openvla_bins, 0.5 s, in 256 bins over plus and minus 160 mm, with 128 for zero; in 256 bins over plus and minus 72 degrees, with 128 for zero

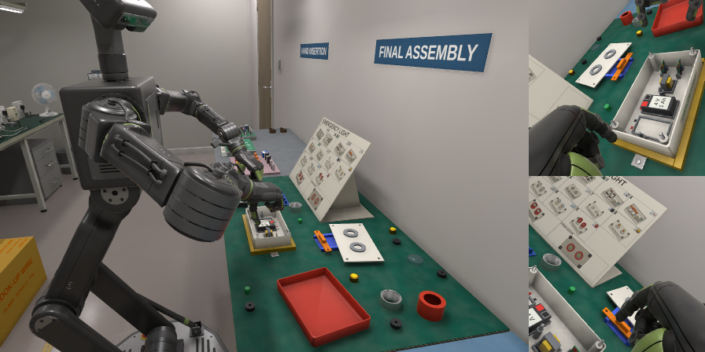R 15 108 919, 19 79 58, 81 -46 36, 44, tips 15 6 124, 15 87 125, 6 44 74, -10 40 66, -21 39 59. L -51 47 1165, 0 97 23, -85 -12 51, 50, tips 15 -2 124, 16 -91 125, 6 -44 74, -10 -40 66, -22 -39 60. Base. Camera 564, -1 -93 -37

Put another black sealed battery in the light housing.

128 128 128 128 128 128 118 128 128 128 128 128 128 128 128 128 128 128 128 128 128 128 106 136 158 136 96 118 134 128 128 128 128 128 128 128 128 128 128 128 128 128 128 128 128 128 128
